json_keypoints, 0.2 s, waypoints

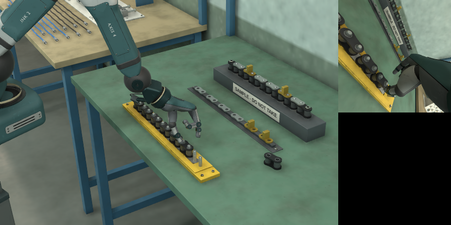R 432 -359 74, -9 -37 -92, 95 -30 3, 27, tips 14 18 124, 15 75 126, 6 44 73. Base. Camera -571 -1299 950, 61 62 -50, 69 -72 -5
{"arm": {"points": [442.2, -314.5, 184.9, 409.4, -352.5, 73.5, 454.0, -366.4, 74.8], "thumb": [14.5, 17.8, 124.3], "index": [15.0, 75.4, 125.8], "middle": [6.2, 43.7, 72.8]}, "base": [0.0, 0.0, 0.000]}

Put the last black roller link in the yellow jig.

{"arm": {"points": [458.8, -352.4, 195.5, 430.2, -386.7, 81.7, 473.4, -404.0, 85.7], "thumb": [14.6, 17.4, 124.3], "index": [14.9, 75.4, 125.8], "middle": [6.2, 43.8, 73.9]}, "base": [-0.1, 0.0, 0.000]}
